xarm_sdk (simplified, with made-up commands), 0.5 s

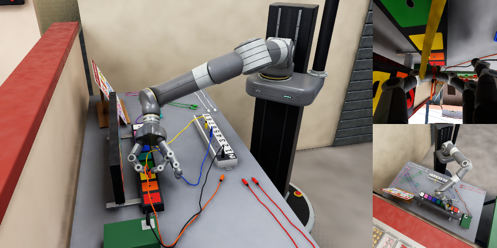R 728 -193 885, 63 41 -66, -55 84 0, 3, tips 0 -16 160, 30 94 176, 0 10 160, -30 100 175. Base. Camera 1370 367 1535, -74 -47 -48, -53 85 -1
arm.set_servo_cartesian([727.7, -192.8, 885.3, -179.8, 49.1, -146.7])
arm.set_gripper_position(19)
arm.move_thumb(0.0, -16.3, 160.2)
arm.move_index(30.3, 94.3, 176.2)
arm.move_middle(0.0, 10.5, 160.4)
arm.move_ring(-30.3, 99.5, 174.9)
base.move(0.0, 0.0, 0.0)

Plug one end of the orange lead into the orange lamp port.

arm.set_servo_cartesian([735.6, -187.6, 866.8, -175.0, 51.7, -150.9])
arm.set_gripper_position(0)
arm.move_thumb(0.0, 4.9, 144.1)
arm.move_index(30.3, 94.2, 176.2)
arm.move_middle(0.0, -20.2, 137.4)
